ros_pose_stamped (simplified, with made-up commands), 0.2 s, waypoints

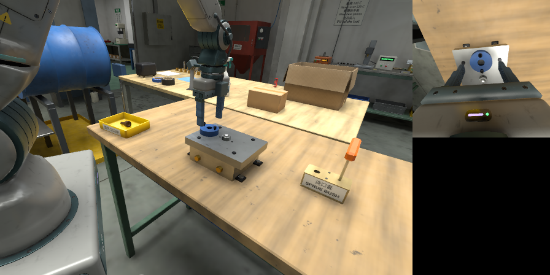R 501 139 120, 0 0 -100, 93 37 0, 79. Base. Camera 215 -352 342, 43 78 -46, 88 -47 4
pose: {position: {x: 0.5006, y: 0.1392, z: 0.1199}, orientation: {x: -0.562, y: -0.827, z: 0.001, w: 0.001}}
gripper: {position: 0.0788}
base: {forward: 0.0000, left: 0.0000, turn_left: 0.000}

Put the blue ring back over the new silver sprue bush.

pose: {position: {x: 0.5003, y: 0.1389, z: 0.1143}, orientation: {x: -0.562, y: -0.827, z: 0.001, w: 0.001}}
base: {forward: -0.0003, left: 0.0000, turn_left: 0.000}
